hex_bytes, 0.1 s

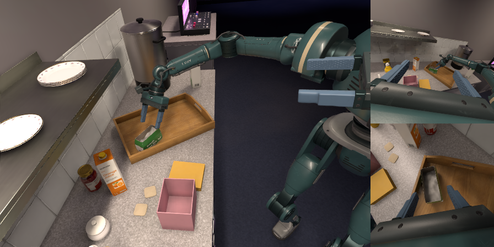R -205 589 709, -31 84 -43, -82 -1 58, 72. L 204 220 353, -87 18 47, 48 1 88, 110. Camera 697, -6 65 76, 100 10 0

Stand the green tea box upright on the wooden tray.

7ED7FC83880080080057C800800800800800800000
